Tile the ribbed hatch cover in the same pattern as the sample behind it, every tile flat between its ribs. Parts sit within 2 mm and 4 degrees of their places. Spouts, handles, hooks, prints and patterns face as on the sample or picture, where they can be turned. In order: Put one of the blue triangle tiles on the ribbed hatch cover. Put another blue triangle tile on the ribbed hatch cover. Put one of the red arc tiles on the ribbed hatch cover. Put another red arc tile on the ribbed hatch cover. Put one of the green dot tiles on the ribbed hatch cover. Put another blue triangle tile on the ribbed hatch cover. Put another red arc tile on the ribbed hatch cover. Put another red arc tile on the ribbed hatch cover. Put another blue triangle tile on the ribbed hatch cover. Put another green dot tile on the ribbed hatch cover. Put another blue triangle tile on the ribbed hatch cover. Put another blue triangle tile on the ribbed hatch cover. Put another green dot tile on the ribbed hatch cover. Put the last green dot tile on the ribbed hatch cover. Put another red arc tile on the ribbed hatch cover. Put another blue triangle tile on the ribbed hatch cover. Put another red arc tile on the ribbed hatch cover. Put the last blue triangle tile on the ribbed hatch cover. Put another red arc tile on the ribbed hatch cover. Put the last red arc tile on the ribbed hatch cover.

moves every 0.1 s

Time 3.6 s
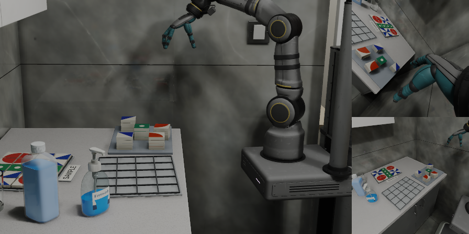C516 R505567715500600500401500484081t513490603i518589604m503590605e587546676

R499500500
B502505496
B507517485
B514532471
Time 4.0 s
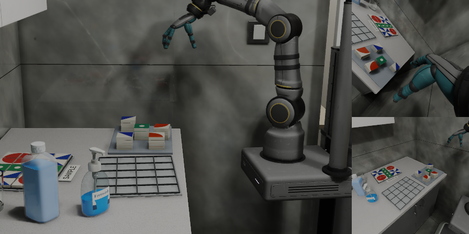C516 R505567715500600500401500486081t513490603i518589604m503590605e587546674

B520542462
B521544460
B518538466
B511525477
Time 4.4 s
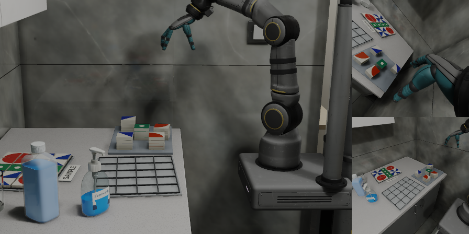C516 R504567706500600500400500497081t513490603i518589604m503590605e581546658

hold
hold
hold
hold
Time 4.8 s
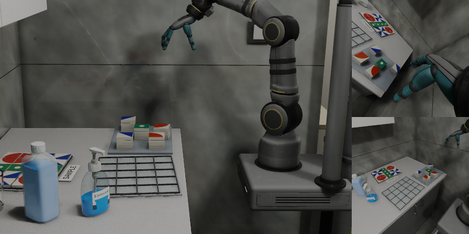C516 R504567707500600500400500498081t513490603i518589604m503590605e580546656

hold
hold
hold
R497502501t500505501i500495501m500495500
R494506501t500510501i500490501m500489500
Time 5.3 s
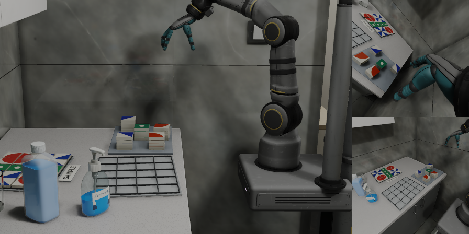C516 R504567706500600500400500498081t513493604i518585605m503587605e580546656

R485517501t500511501i500487501m500488500
R476528502t500505500i500496500m500495500
R466540502500499500500t500504500i500496500m500495500
R458549503t500504500i500498500m500498500
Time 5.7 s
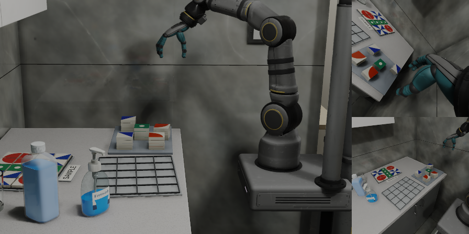C516 R497575707500600500400500497063t513501605i518576606m503577605e578547657

R453555503t501517500i500489500m500494500
R451558503t500503500i500499500m500499500
R450559503500499500500t500498500
R450559503m500501500
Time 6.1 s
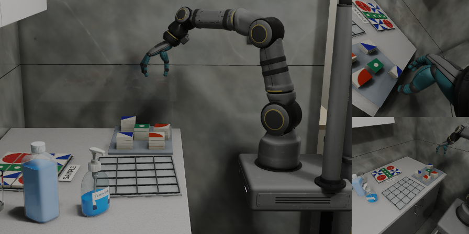C516 R483592708500600500400500497056t513506605i518574606m503575605e571548662

R450559504
R451559504
R453557504
R456553503
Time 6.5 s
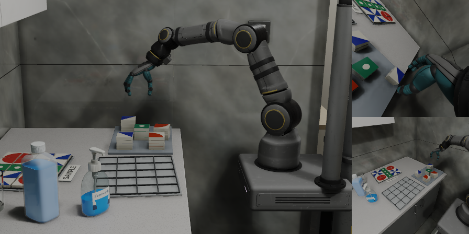C516 R468610709501600500400501496058t513505605i518575606m503575605e559553668

R465542502
R475529501
R486517501
hold
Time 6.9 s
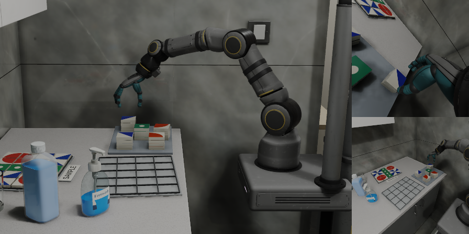C516 R460619709500600500400500496058t513504605i518575606m503575605e552559672

R497503500500499500500
hold
hold
hold
R499512500
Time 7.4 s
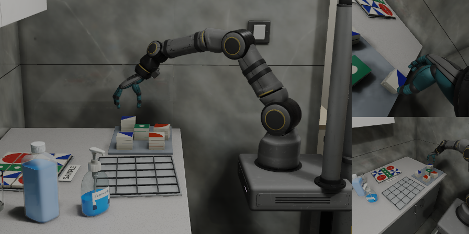C516 R460619709500600500400500495058t513504605i518575606m503575605e551559672

R499524500500501500500
R498532500
R499532500
R499524500
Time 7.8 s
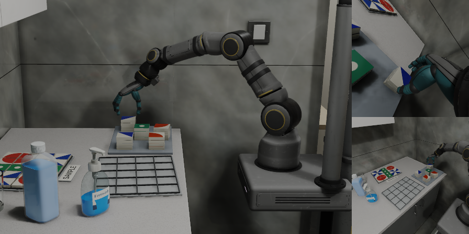C516 R460626709500600500400500496058t513504605i518575606m503575605e550560673

R500516500
R500509500
hold
hold
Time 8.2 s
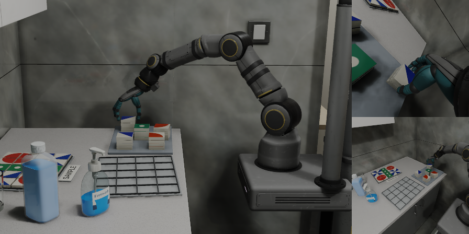C516 R459631709500600500400500496058t513504605i518575606m503575605e549561674

hold
hold
Rt500503500i500496500m500495500
hold
Rt500504500i500496500m500495500
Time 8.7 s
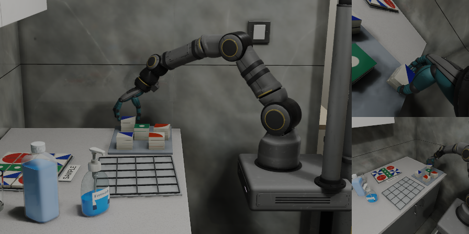C516 R459631709500600500400500496054t513506605i518573606m504573605e549561674

Rt500503500i500496500m500495500
Rt500503500i500496500
Rt500500499i500500499m500499500
Rt500505500i500498500
Rt500510499i500496499m500498499
R500494499t500511499i500494500m500497499
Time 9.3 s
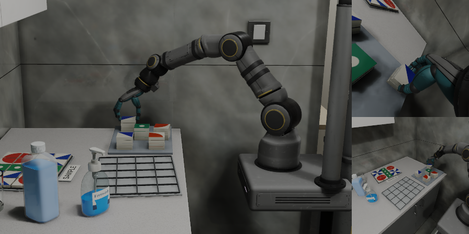C516 R459631709500600500400500496048t513509605i518569605m504569605e549561674

R501485496t500512499i500492499m500494499
R503478486
R507475472
R510478456500499500500
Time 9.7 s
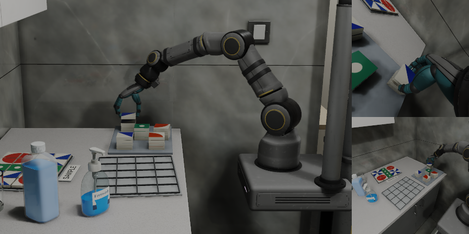C516 R460626706500600500400500496046t513509604i518568605m503568605e551559671

R513483442
R515489433500498500500
R517494427
R517497425500498500500
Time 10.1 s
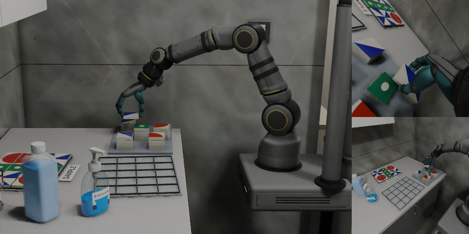C516 R464622691500600500400500495046t513509604i518568605m503568605e559552663

R518499424
R518501424500498500500
R518502424
R517505424500498500500
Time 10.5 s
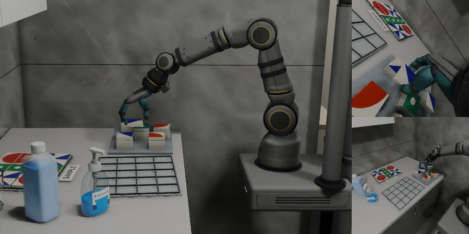C516 R470622665500600500400500493046t513509604i518568605m503568605e568548655

R517509425
R517514424499498500500
R517519424499498499500
R517522426
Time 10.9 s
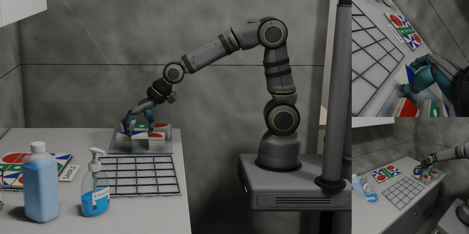C516 R475626643500600500400500492046t513509604i518568605m503568605e572547651

R517524428
R514524438499499500500
R511523454
R506518471
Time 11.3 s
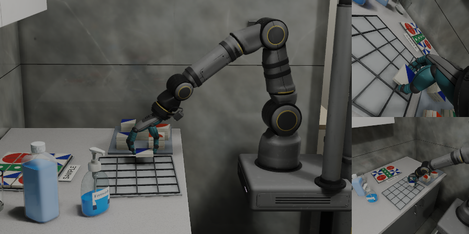C516 R479632625500600500400500491046t513509604i518568605m503568605e570548648

R503512485500499500500
hold
hold
hold
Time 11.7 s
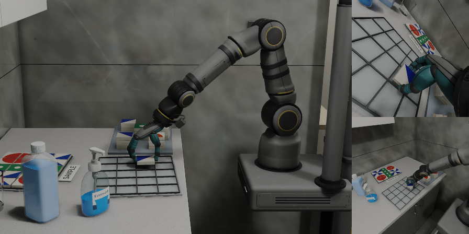C516 R480636619500600500401500490046t513509604i518568605m503568605e569548647

hold
hold
hold
R500499501
R500499502
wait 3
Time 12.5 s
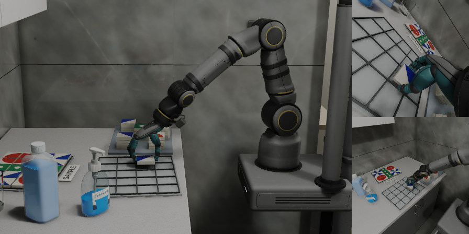C516 R480636619500600500401500490046t513509604i518568605m503568605e569548647

hold
R499504500t502512499
R498508499
R498511499
R498510499
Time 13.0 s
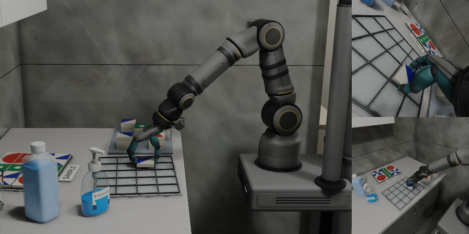C516 R480638619500600500401500489046t514509605i518568605m503568605e568548647

R499506500
hold
Rt499512499
hold
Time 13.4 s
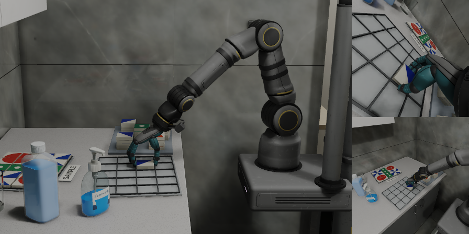C516 R480639619500600500401500489046t514509605i518568605m503568605e567549647

hold
Rt500506500i500497500m500497500
Rt501500500i499500500m500499500
Rt501499500i500501500m500501500
Rt500499500i500502500m500502500
